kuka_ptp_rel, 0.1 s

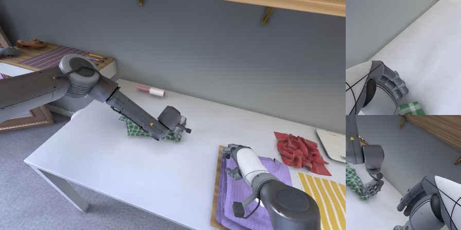R joints 19 97 -58 137 -29 -28 108, 519 -297 212, 39 16 -91, 83 36 42, 26, tips 15 29 134, 25 72 135, 7 72 135, -11 73 131. L joints 85 17 -112 79 41 -50 107, 736 -82 33, 0 0 -100, -99 11 0, 38, tips 14 -23 134, 25 -78 135, 7 -78 136, -12 -78 131. Torso joints 713. Base. Camera 198 -170 673, 71 17 -69, 31 -95 8

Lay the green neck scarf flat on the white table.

R: GRIP(26.2)
L: PTP_REL {A1 1.13, A2 1.08, A3 0.69, A4 1.77, A5 0.89, A6 -0.75, A7 -0.52}
L: GRIP(38.1)
